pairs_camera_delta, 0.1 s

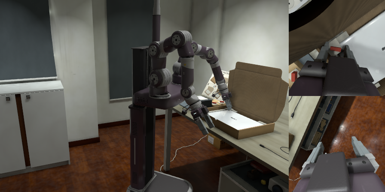R 335 173 1237, 47 88 -7, -53 22 -82, 93. L 683 89 1887, 37 92 10, -38 25 -89, 50. Base. Camera 662, 1 -96 -27

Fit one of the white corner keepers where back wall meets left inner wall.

R: position x=+0 y=+0 z=+0 | L: position x=+1 y=-1 z=+1 rotation rx=-0.1 ry=+0.0 rz=+0.1 grip=+1 | base forward=+0 left=+0 turn_left=+0.0
